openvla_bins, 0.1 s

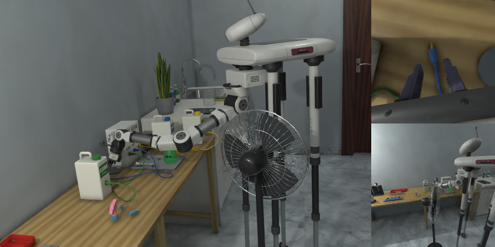R -437 265 2061, -41 90 16, -13 -23 96, 36. Base. Camera 786, -9 -96 -25

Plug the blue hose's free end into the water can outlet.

125 135 129 128 132 129 83 128 128 128
